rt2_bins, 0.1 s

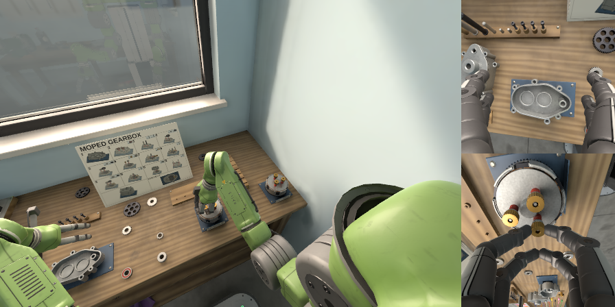R 465 -65 107, 3 31 -95, -100 10 0, 14, tips 18 -15 147, 18 15 147, -18 7 143, -18 -5 143. L 511 393 165, 40 14 -91, 3 -99 -15, 126, tips 18 74 147, 18 -74 147, -18 -74 147, -18 74 147. Base. Camera 107 -32 772, 64 -28 -72, -41 -91 0

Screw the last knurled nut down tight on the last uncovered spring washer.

0 130 126 128 128 128 84 254 128 127 129 128 129 128 128 129 128 128 127 128 128 128 128 128 128 128 0 128 128 128 128 128 128 128 128 128 128 128 128 128 128 128
